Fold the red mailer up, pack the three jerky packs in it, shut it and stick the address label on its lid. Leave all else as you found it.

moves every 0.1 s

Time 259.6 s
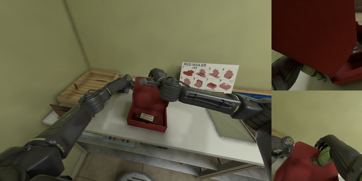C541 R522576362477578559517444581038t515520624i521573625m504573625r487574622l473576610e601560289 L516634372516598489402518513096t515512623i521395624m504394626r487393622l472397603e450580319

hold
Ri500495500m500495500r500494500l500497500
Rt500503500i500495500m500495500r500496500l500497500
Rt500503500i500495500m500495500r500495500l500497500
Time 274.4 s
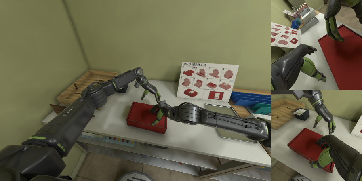C541 R525615325450587496507508599072t515503624i521590625m504590625r486584622l472592608e618567271 L524620366498600491402500518096t515512623i521395624m504394626r487393622l472397603e453570321

R537482495506493495500i500514499r500519500l500511495 L463463497501484500500e442486501
R547482493507491494500i500509499r502515499l500509495 L459473494501480498500e436490495
R549483492507491494500l500505497 L461483492502480495500e440496490
R548484493508491494500 L463488493503481494500
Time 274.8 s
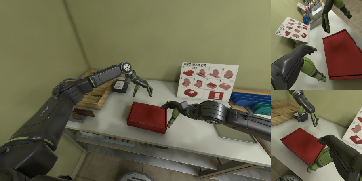C541 R545608323458591500496498600096t515488623i521604625m504606625r487606622l473602604e629560254 L509608364503600494400503491096t515512623i521395624m504394626r487393622l472397603e426566319

R549484494508491494500 L463490493504481493500
R549484494507491494500 L463490492505481492500
R548484494507491494500 L463492491505481492500
R548484493508490494500 L463492491506481491500
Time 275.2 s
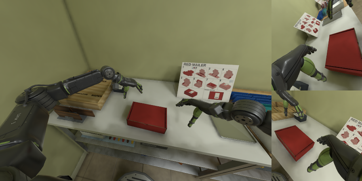C541 R567601321466594505482488598096t515488623i521605624m504606625r488607622l472603603e634556234 L493604362515599505408516463096t515512623i521395624m504394626r487393622l472397603e403566308

R545484494508491494500 L466494491506483491500
R528489496505494496500 L479496494504490494500
hold
hold
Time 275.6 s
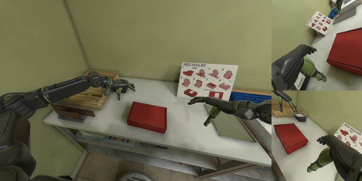C541 R580597320470595509473482594096t515488623i521605624m504606625r488607622l472603603e635555225 L484602360522596514417526451096t515512623i521395624m504394626r487393622l472397603e392566300

hold
hold
hold
R499498497 L499498497
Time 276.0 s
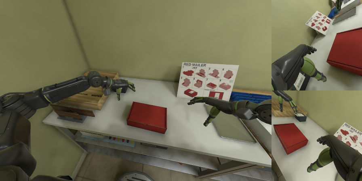C541 R580597320470595509472483595096t515488623i521605624m504606625r488607622l472603603e635555225 L484602360522597514417526451096t515512623i521395624m504394626r487393622l472397603e392566299

L499498497
hold
R500499499
hold
hold
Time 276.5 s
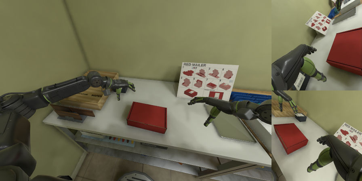C541 R580597320470595509473483595096t515488623i521605624m504606625r488607622l472603603e635555225 L484602359522597514417526451096t515512623i521395624m504394626r487393622l472397603e391565299

hold
R499499499
Li501499500r500504500
Lm501500500r500528499l500511505
Li502499500r501556482l504542503
Li502500500m502500500r502557456l507561479
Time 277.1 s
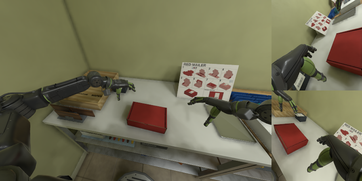C541 R580597320470595509473483595096t515488623i521605624m504606625r488607622l472603603e635555225 L484602359522597514417526451096t515512623i522394624m505394626r487426619l473414610e391565299

Lr502535452l505548455
Lr501510465l502519457
Ll500501479
Ll500499492
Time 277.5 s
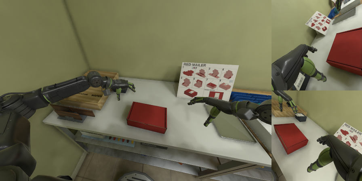C541 R580597320470595509473483595096t515488623i521605624m504606625r488607622l472603603e635555225 L484602359522597514417526451096t516512623i524396625m506394626r489460568l478462563e391565299

Lr501500498l500499497
L498499500500498500500t499489502i500505501m500506500l501499497
L491501506502492497500t499483502i500511501m500512500l501500499e495498495
L483504513505486495500m500511500
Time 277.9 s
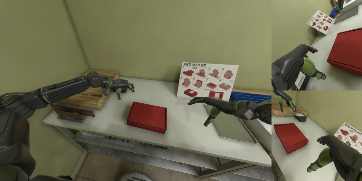C541 R580597320470595509473483595096t515488623i521605624m504606625r488607622l472603603e635555225 L483603361523596516420528447086t515503625i523403627m506400626r490460566l479461560e390565298

L479505516507483494500t500490500i500505499m500511500
L479505516506482494500t500491500i500506499m500512500
L480505517506482494500t500490499i500508499m500512499
L481505517507482495500t500489500i500509500m500512500
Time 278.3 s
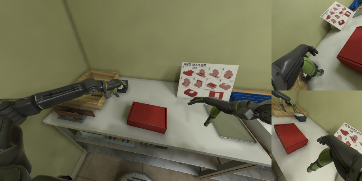C541 R580597320470595509473482595096t515488623i521605624m504606625r488607622l472603603e635555225 L474605369525592531439539431060t515489625i523413626m506415625r490460566l479461560e386568293

L480505517507481495500t500490500i500511500m500512500
L479505518506481494500t500492500i500512500m500510500
L480505518506482494500t500498500i500510500m500505500
L480506517507482495500t500498500m500502500
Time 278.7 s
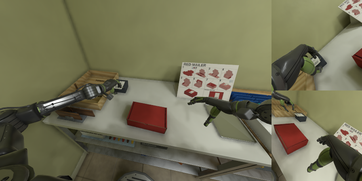C541 R580597320470595509473483595096t515488623i521605624m504606625r488607622l472603603e635555225 L465607377522587545463550422037t515479625i523427626m506428625r490460566l479461560e386576289

L480506517507481495500t500497499i500502499m500502499r500500499l500500499
L482505516506483495500t500498500i500501500m500501500r499500500
L489502510504489497500
L496500503502496499500e502502501
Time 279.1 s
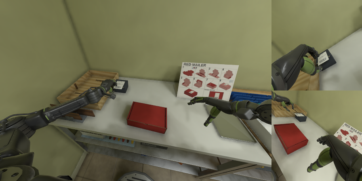C541 R580597320470595509473483595096t515488623i521605624m504606625r488607622l472603603e635555225 L458610384515581556485558420034t515478624i523429626m506429625r490460566l479461559e388584288

hold
Lr501500500
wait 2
Ll500500501
hold
L501499500
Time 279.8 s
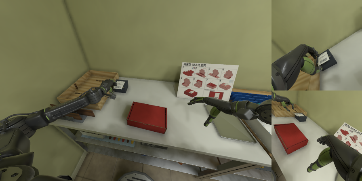C541 R580597320470595509473483595096t515488623i521605624m504606625r488607622l472603603e635555225 L458610385515581557486559420034t515478625i523429626m506429625r491460566l478461560e388583288

hold
L500500500
hold
hold
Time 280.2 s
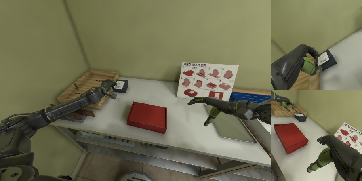C541 R580597320470595509473483595096t515488623i521605624m504606625r488607622l472603603e635555225 L458610385515581557486559420034t515478625i523429626m506429625r491460566l478461560e389584288

hold
hold
Le501505499
Le504514496
Le507521494
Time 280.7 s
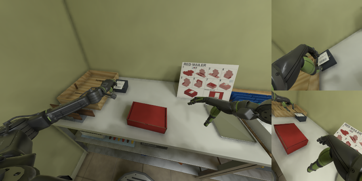C541 R580597320470595509473483595096t515488623i521605624m504606625r488607622l472603603e635555225 L458610385515581557486559420034t515478625i523429626m506429625r491460566l478461560e389586288

Le508522493
L499499499e510524492
Le512525492
L499499499e514525492
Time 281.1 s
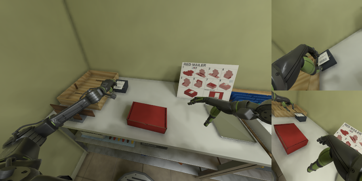C541 R580597320470595509473482595096t515488623i521605624m504606625r488607622l472603603e635555225 L458610385515581557485559420034t515478625i523429626m506429625r491460566l478461560e393596284

Le516526493
Le518526493
L499499499e516520494
hold
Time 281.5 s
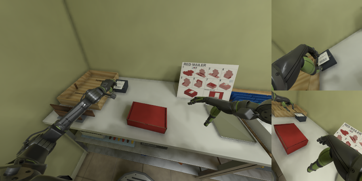C541 R580597320470595509473482595096t515488623i521605624m504606625r488607622l472603603e635555225 L458610385515581557485559420034t515478625i523429626m506429625r491460566l478461560e400606281

L499499499500499500500
hold
hold
hold
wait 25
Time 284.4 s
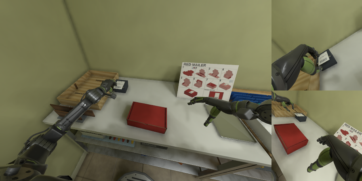C541 R580597320470595509473483595096t515488623i521605624m504606625r488607622l472603603e635555225 L458610385515581557486559420034t515478625i523429626m506429625r491460566l478461560e401607281

L498508502509500498500
L497517504517500497500
L497523504518500497500
L498523507517500497500
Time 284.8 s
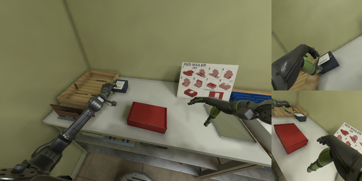C541 R580597320470595509473482595096t515488623i521605624m504606625r488607622l472603603e635555225 L458617388518566573488575435034t515478625i523429626m506429625r491460566l478461560e407616273

L500525515514500498500
L503524522510500498500
L505515524
L505507521
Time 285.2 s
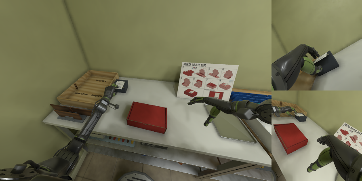C541 R580597320470595509473483595096t515488623i521605624m504606625r488607622l472603603e635555225 L459625398520556580490583444034t515478625i523429626m506429625r491460566l478461560e422625272

L503501518
L502500515t500494500i500506500m500505500
L501499509501500500500
L500499503t500494500i500507500m500505500
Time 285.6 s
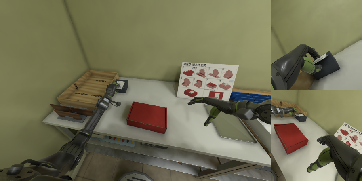C541 R580597320470595509473482595096t515488623i521605624m504606625r488607622l472603603e635555225 L460625403520556581490583445024t515473625i523434626m506433625r491460566l478461560e427623278

Lt500494500i500506500m500505500
Li500506500m500505500
Lt500495500i500507500m500505500
Lt500495500i500507500m500505500
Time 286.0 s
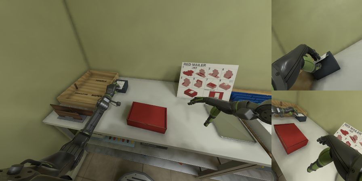C541 R580597320470595509473482595096t515488623i521605624m504606625r488607622l472603603e635555225 L460625403520556581490583445013t515468625i523441626m506439625r491460566l478461560e427623279

Lt500494500i500507500m500505500
Lt500494500i500502499m500505500
Lt500494500m500505500
Lt500499500m500503500
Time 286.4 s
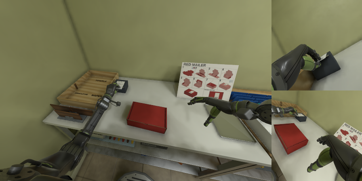C541 R580597320470595509473482595096t515488623i521605624m504606625r488607622l472603603e635555225 L460625403520556581490583445004t515463626i524444626m506443626r491460566l478461560e427623279

Lt500493497i499507498m500503498l501500499
Lt501488495i499509498m499506496r500500497l501500497
Lt501484494i498510498m499508496
L499499499t501486495i498509497m499508496r500500497l501500497
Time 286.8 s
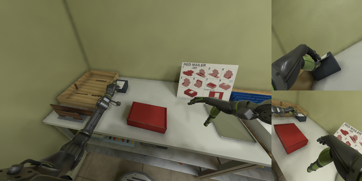C541 R580597320470595509473482595096t515488623i521605624m504606625r488607622l472603603e635555225 L460624403520555581490583446000t515459624i524446626m506445625r491460563l479461557e427623279

L498488496t501488496i498510497r500500497l501500497
L497474493i498510496
L498463492497500501500m500505498r499500497l500500498
L498460493495500501500i498507497r499500497l500500498
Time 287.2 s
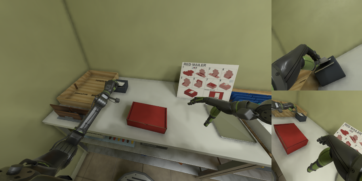C541 R580597320470595509472483595096t515488623i521605624m504606625r488607622l472603603e635555224 L460615401519557580490582444000t515458624i524448625m506446624r491460561l479461555e419620279

L499461496494500501500
L499466497492500501500r500499498l500499498
L498470490490500502500
L496474482488500502500
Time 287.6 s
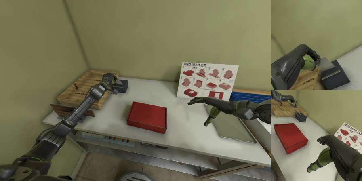C541 R580597320470595509473483595096t515488623i521605624m504606625r488607622l472603603e635555225 L459600397517568571488573432000t515458624i524448625m506446625r490460558l479460552e407608286

L495475475486501502500r500499499l500499499
L494477471485501503500e473467506
L493479467484500503500e476468505
L494482468484500503500r500499499l500499499
